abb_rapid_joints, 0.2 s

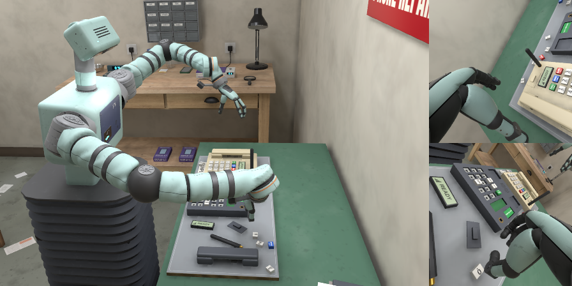R joints 72 49 -61 55 148 -98 -56, 568 -223 77, -1 0 -100, -20 98 0, 15, tips 14 20 90, 14 59 91, 5 36 62. L joints 93 89 -81 118 101 -58 46, 492 253 216, 0 0 -100, -91 42 0, 81, tips 13 10 103, 18 -89 104, 3 -90 105. Torso joints 259. Base. Camera 577 -1141 756, -10 90 -43, 99 10 -3
T_ROB_R: MoveAbsJ [72.4,48.6,-61.0,55.3,147.5,-97.8,-56.2], vmax, fine, tool0;
T_ROB_R: g_MoveTo 15.1;
T_ROB_R: Set_thumb [13.8,20.0,90.2];
T_ROB_R: Set_index [14.0,58.9,91.4];
T_ROB_R: Set_middle [5.4,36.5,62.1];
T_ROB_L: MoveAbsJ [92.8,89.3,-81.0,118.1,100.7,-57.7,46.0], vmax, fine, tool0;
T_ROB_L: g_MoveTo 80.6;
T_ROB_L: Set_thumb [12.7,10.3,103.3];
T_ROB_L: Set_index [17.8,-89.0,104.3];
T_ROB_L: Set_middle [3.5,-89.5,105.2];
Set_torso [259.3];
Set_base [0.0,0.0,0.0];

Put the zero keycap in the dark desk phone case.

T_ROB_R: MoveAbsJ [71.2,47.7,-60.2,50.2,143.7,-91.3,-55.4], vmax, fine, tool0;
T_ROB_R: g_MoveTo 15.3;
T_ROB_R: Set_thumb [13.8,20.3,90.2];
T_ROB_R: Set_index [14.2,59.1,91.5];
T_ROB_R: Set_middle [5.4,36.5,62.9];
Set_base [0.2,0.1,0.0];
